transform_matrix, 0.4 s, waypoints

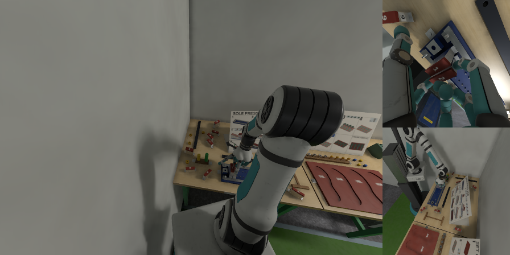R 330 -187 880, -24 15 -96, -43 -90 -3, 80, tips 0 -107 138, 34 -11 148, -9 -12 117, 13 -18 91, -34 -11 148. Base. Camera 22 167 1574, 70 -16 -69, -23 -97 0
matrix: 0.868 -0.433 -0.241 0.330 -0.407 -0.901 0.151 -0.187 -0.283 -0.033 -0.959 0.880; gripper: 0.080; thumb: 0.000 -0.107 0.138; index: 0.034 -0.011 0.148; middle: -0.009 -0.012 0.117; ring: 0.013 -0.018 0.091; little: -0.034 -0.011 0.148
base: 0.000 0.000 0.000

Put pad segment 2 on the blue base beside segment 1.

matrix: 0.867 -0.433 -0.246 0.329 -0.406 -0.901 0.154 -0.186 -0.288 -0.034 -0.957 0.872; gripper: 0.081; thumb: 0.000 -0.107 0.139; index: 0.019 -0.009 0.143; middle: -0.010 -0.014 0.113; ring: 0.012 -0.017 0.093; little: -0.019 -0.009 0.143
